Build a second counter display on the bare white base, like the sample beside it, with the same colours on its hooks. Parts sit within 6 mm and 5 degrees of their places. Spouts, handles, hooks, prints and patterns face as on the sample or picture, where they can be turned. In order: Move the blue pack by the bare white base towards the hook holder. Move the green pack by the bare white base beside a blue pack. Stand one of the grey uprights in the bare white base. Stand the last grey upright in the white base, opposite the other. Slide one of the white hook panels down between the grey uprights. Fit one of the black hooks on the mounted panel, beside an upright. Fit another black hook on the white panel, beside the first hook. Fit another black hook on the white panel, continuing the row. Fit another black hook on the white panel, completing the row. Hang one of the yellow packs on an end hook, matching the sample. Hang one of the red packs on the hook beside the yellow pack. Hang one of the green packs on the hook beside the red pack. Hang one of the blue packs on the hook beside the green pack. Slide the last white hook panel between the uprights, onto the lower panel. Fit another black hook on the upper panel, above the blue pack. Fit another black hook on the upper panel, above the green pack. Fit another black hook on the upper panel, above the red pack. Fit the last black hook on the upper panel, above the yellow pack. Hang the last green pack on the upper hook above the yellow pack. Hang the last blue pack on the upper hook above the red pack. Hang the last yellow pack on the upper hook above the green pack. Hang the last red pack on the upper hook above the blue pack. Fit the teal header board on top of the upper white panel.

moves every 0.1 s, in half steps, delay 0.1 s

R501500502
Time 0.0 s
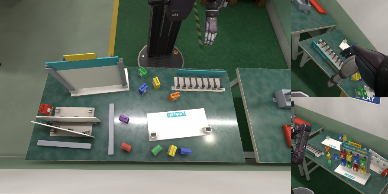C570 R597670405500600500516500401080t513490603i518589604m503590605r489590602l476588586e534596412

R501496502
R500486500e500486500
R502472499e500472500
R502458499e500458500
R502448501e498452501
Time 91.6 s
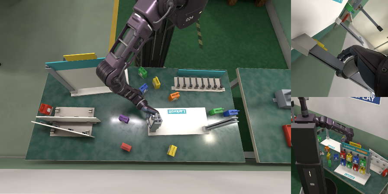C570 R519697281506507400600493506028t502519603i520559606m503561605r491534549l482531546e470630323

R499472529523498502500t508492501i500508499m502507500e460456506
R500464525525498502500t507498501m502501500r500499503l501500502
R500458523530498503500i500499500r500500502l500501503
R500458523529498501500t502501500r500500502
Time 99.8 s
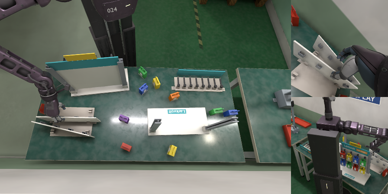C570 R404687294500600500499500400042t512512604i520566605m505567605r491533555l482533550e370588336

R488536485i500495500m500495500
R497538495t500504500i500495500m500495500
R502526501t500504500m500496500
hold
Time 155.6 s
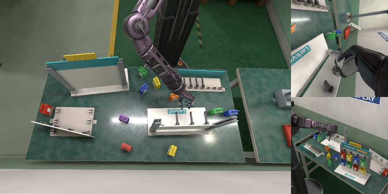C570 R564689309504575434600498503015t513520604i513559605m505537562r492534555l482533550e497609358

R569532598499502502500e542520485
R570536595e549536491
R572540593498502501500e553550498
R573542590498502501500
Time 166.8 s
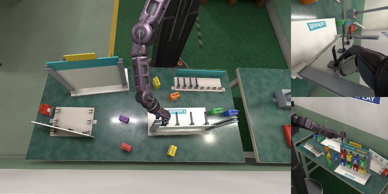C570 R530694283504575433599503510009t515525604i514555606m505538552r491536547l481535543e504624364

Rt497494500m500500506r501497505l500499503
R501494504t497495500i499500500m500500505r500499504l501499505
R498482517m500500505
R497470530m500499503r500500503l501499503
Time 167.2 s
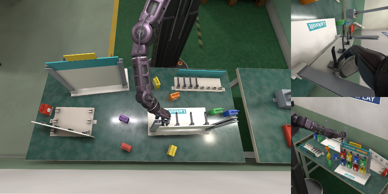C570 R530693283504575433599503510016t513519604i513559605m505537559r492534553l482533547e501623365

R497464536t499501500m500500502r500500502l500499502
R498466533t501503500l500500501
R501480520500498500500r500500501l500500501
hold
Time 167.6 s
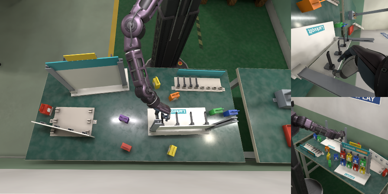C570 R529687289504574433599504510015t512519604i513558605m505536562r491534555l482533550e491618369

hold
R502498501
hold
hold
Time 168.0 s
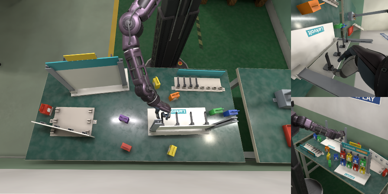C570 R530687289505575433599503511014t513520604i513558605m505537562r492534556l482533550e491618369

hold
Rt500499501i500502501m500500502
Rt500492502i500510502m500499510r500499504l500500501
Rt500481501i502519501m499511529r499502524l502497512
Rt500474499i502525499m497536540r498526544l499510534
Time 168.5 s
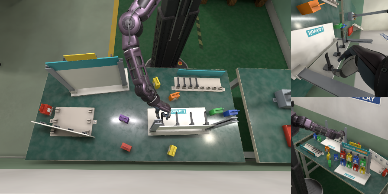C570 R529687289505575433599503511021t513516605i513564607m505535568r492533558l482533551e491618369

Rt500476497i504521497m498546532r496548542l495537539
Ri504513497m499540515r499554523l491555524
Rm500524503r500532505l495544506
Rm500513500r501514498l499523495
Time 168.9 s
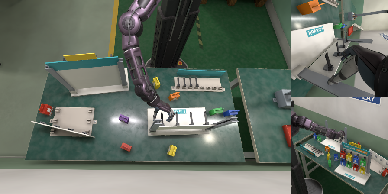C570 R529687289505575433599503511079t512491603i517585605m503581605r489580604l476572592e491618369

Rt500499500r500506499l501507497
Rl500505497
hold
Rl500502499
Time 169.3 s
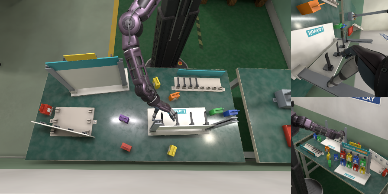C570 R529687289505575433599503511080t512489603i518585605m503590605r489590602l476586587e491618369

R501496504500504500500t500510502i500497500m500490500r500491500l500495503
R499486511499512498500i500497500m500488500r500488500
R494472518501520496500t500508501i500498500l500496502
R490460525502530493500t500504500i500502499r500496500l500497501
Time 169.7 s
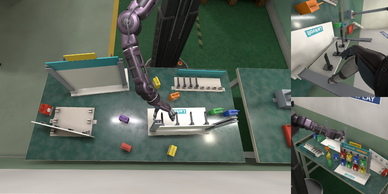C570 R529684291501575433600502504068t513498605i517579607m503579605r489579602l476581589e487616371

R490454525504534491500t500503500
R492454525503532489500t500502500
R495458520501530489500t500506501m500498500
R492458519502530491500t500500499m501500500
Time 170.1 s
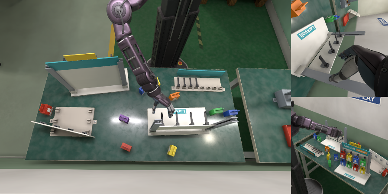C570 R526676295492576436598496482064t513501605i517579607m503578605r489579602l476580590e479603372

R488456518504532491500t500499500
R480456518506536490500i500503498m500501500
R477456516504538491500t500499500i500503498
R477454514504538491500i500503498
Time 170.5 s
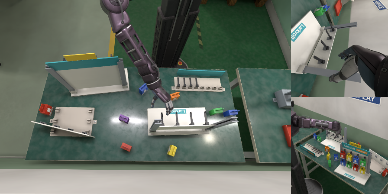C570 R523667298482578440591490459065t512500605i517579607m503578605r489579602l476580590e477589370

R476452510504538491500i500504498
R475452507504538491500t500507500i500504499m500498500
R476450502503538489500t501518500i500498501m500495500
R473450501503538489500t500499500i501503498m501500500
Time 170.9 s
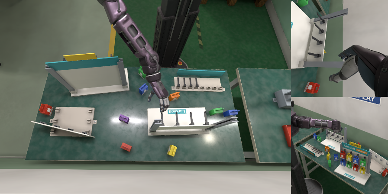C570 R517658300473581448576485437058t513507605i517580607m503576605r489579602l476580590e473584374

R470450497503538489500m500502500
R470452495504538491500i500503498m500503500
R469452494504538491500i500498499
R471452493504536491500l501498501
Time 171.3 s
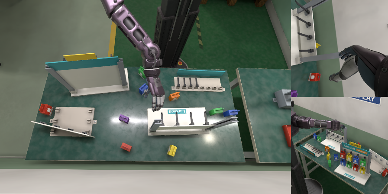C570 R511649299467585458556482419065t512502605i518581605m503578605r489579602l476580590e471582378

R473454493504534491500
R478462495502530491500
R482472496500522494500l500501500
R489484499501514498500
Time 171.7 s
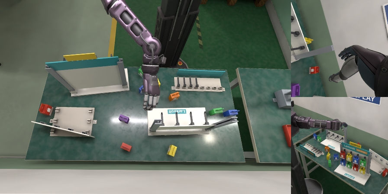C570 R506642299465587467538481409064t512501605i518578605m503578605r489579602l477578590e470581380

R496490499
R500496500500502500500
hold
hold
B500500501
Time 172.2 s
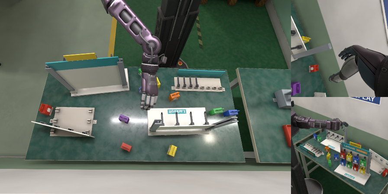C570 R505641298464588468535481408064t512501605i518578605m503578605r489579602l477580590e470581380

B502497507
B504492519
R502500499 B508487534
B511482548
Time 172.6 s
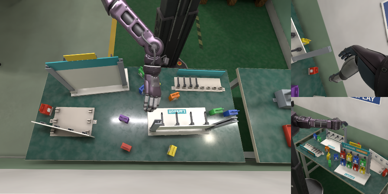C570 R510640294466588466540481410064t512501605i518578605m503578605r489579602l477580590e471581373

B514478559
B515474568
B517472575
B518471576
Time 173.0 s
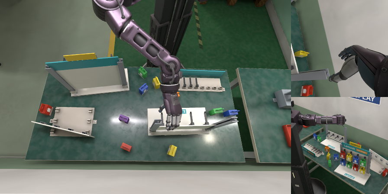C570 R532641275473588460556481419064t512501605i518578605m503578605r489579602l477580590e479581346

B518472576
B518473574
B516475567
B514478558
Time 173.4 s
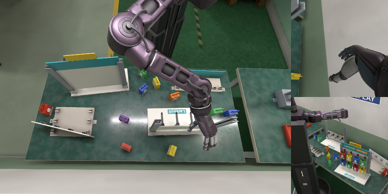C570 R564641258483588455573481434064t512501605i518578605m503578605r489579602l477580590e494581317

B511482548
B507487535
B504493520
hold
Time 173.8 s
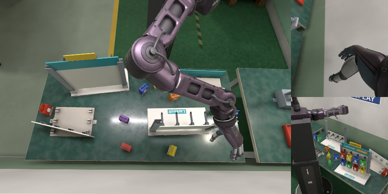C570 R577641254487588454579481441064t512501605i518578605m503578605r489579602l477580590e504581305

hold
hold
hold
hold
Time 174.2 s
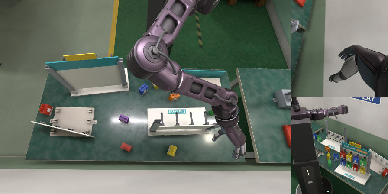C570 R577640255487588454579481441064t512501605i518578605m503578605r489579602l477580590e504581305

hold
hold
hold
R501502502
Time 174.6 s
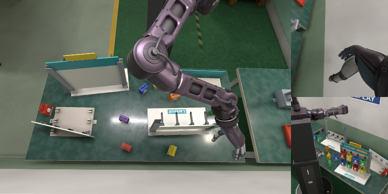C570 R577641255487588454579481441064t512501605i518578605m503578605r489579602l477580590e504581305

R501514502e498516501
R501530502e498532501
R501544502e498546501
R502544501e498548501
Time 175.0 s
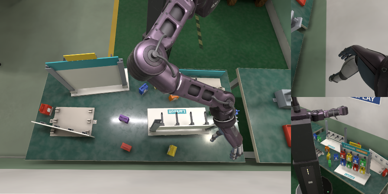C570 R577646255487588454579481441064t512501605i518578605m503578605r489579602l477580590e504586305

R502536501e498540501
R501518502
hold
hold
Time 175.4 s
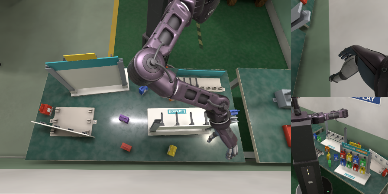C570 R577651254487588454579481441064t512501605i518578605m503578605r489579602l477580590e504591305

hold
hold
R492510500501508498500
R481520499503518497500
R473534499505528495500
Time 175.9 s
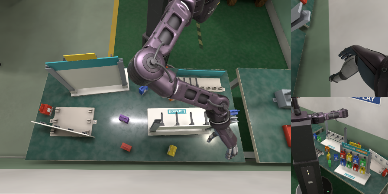C570 R575653254486588456575481437064t512501605i518578605m503578605r489579602l477580590e504591305

R470542497507534494500
R472548495507538494500
R472550495509540494500
R474550496508540492500
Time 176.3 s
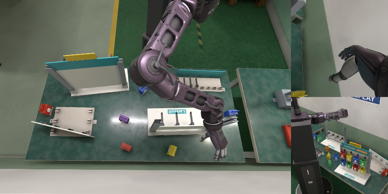C570 R570660254480591463559481422064t512501605i518578605m503578605r489579602l477580590e507592303

R472550497508538492500
R474550494509538494500
R474550494509538494500
R474548496509538494500
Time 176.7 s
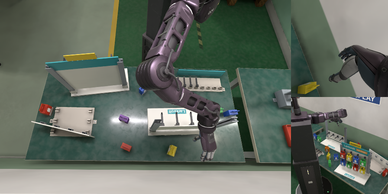C570 R564671253477594474536484408064t512501605i518578605m503578605r489579602l477580590e513595301

R472548497509538494500
R474548496509540494500
R474550494509540494500
R474550494508538492500
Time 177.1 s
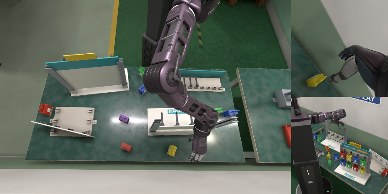C570 R559681252476596486509488401064t512501605i518578605m503578605r489579602l477580590e518598299

R474548494506538492500e530518494
R473548493507538494500e535518493
R475548492509536494500
R477546492509534494500
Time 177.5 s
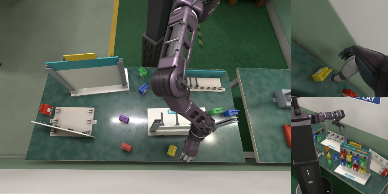C570 R554691251479598498483494402064t512501605i518578605m503578605r489579602l477580590e524602298

R478540493507532494500
R482532494505526495500
R489522497503520497500
R496512499
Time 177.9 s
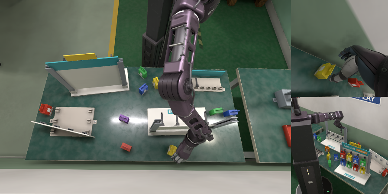C570 R550699249483598506463500407064t512501605i518578605m503578605r489579602l477580590e528607298

hold
R499498502500500500500
hold
hold
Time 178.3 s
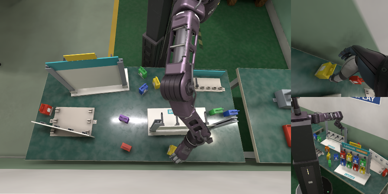C570 R549700249484598507460500408064t512501605i518578605m503578605r489579602l477580590e529607298

hold
R497522503
R491546504
R487566505498498501500
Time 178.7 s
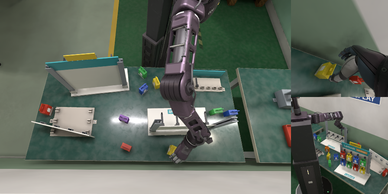C570 R549702249484598507460500408064t512501605i518578605m503578605r489579602l477580590e531610298

R487566505
R489558507
R493544506
R495526505
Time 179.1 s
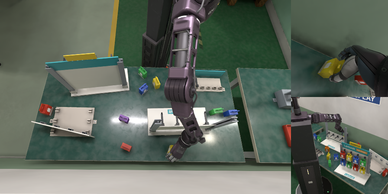C570 R546716250484598507461500408064t512501605i518578605m503578605r489579602l477580590e535619301

hold
hold
hold
Rt500504500i500494500m500495500r500496500l500496502
hold
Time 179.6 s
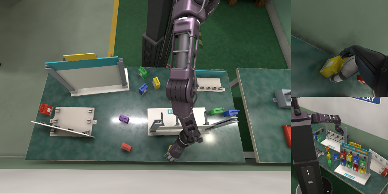C570 R546717250484598506461500408060t513502605i518575605m503576605r489577602l477578591e536620301

Ri500494500m500495500r500496500l500496501
Rt500504500i500494500m500495500r500496500l500494501
Ri500494500m500495500r500496500l500494500
Rt500504500i500494500m500495500r500496500l500495500
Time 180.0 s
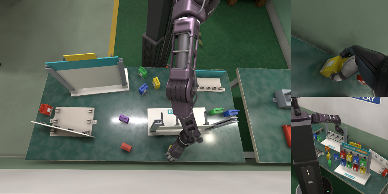C570 R546717250484598506461500408051t513506605i518569605m503570605r489572602l477570592e536620301

Rt500499500i500500501m500495500r500495500l500496500
Ri500499500m500499500r500494500l500495500
Rt500505500i500498500r500493500l500496500
Rt500510500i500495500
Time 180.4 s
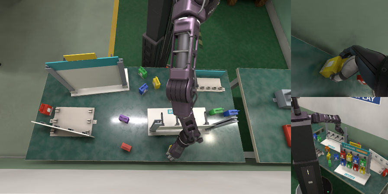C570 R546717250484598506461499408051t513504605i518568605m503568606r489566602l477565592e536620301

R501484502500498500500t500509500i500496500
R501460504500496500500i500495500m500497500r500498500l500499500e479460489
R502438506501490498500m500496499
R502426514503478497500t501507500
